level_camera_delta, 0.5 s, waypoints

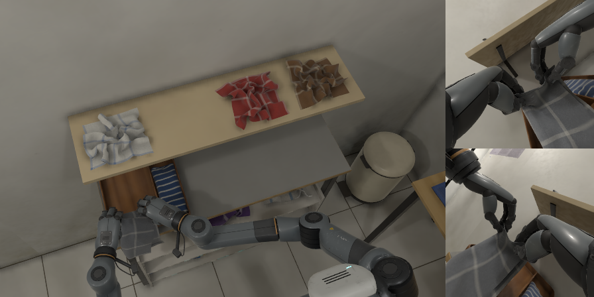R -222 1367 511, -58 74 33, -65 -67 36, 0, tips 17 41 122, 24 56 124, 6 56 124, -13 51 121. L -299 1365 490, -1 74 68, 3 68 -74, 0, tips 17 -40 122, 24 -55 125, 6 -55 124, -13 -50 121. Base. Camera 1501, 2 88 48, 100 -3 0

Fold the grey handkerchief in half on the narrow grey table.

R486510540501500501500t502515494i499492496m500494497r500501500 L486510540501500500501t501491497i499507498m500503499r500500500 B500500500
